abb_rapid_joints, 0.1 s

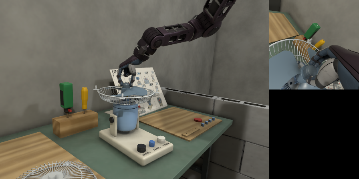R joints 32 54 -67 112 16 -58 67, 442 -189 242, 0 1 -100, 100 3 0, 24, tips 9 21 104, 21 57 105, 7 59 106, -9 36 47, -18 36 43. Torso joints 912. Base. Camera 92 446 363, 43 -88 -20, -89 -45 4
MoveAbsJ [31.5,54.3,-67.4,111.7,15.8,-58.1,67.3], vmax, fine, tool0;
g_MoveTo 24.0;
Set_thumb [9.2,21.0,104.3];
Set_index [21.4,56.6,105.1];
Set_middle [6.5,58.5,105.8];
Set_ring [-8.8,36.2,46.8];
Set_little [-18.5,35.5,42.9];
Set_torso [912.2];
Set_base [0.0,0.0,0.0];

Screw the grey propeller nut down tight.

MoveAbsJ [31.5,54.3,-67.3,111.8,15.7,-58.3,67.5], vmax, fine, tool0;
g_MoveTo 36.6;
Set_thumb [11.2,12.0,104.3];
Set_index [21.4,65.6,105.1];
Set_middle [6.5,66.5,105.8];
Set_ring [-9.0,35.5,47.3];
Set_little [-18.1,35.6,43.0];
Set_base [0.0,0.1,0.0];
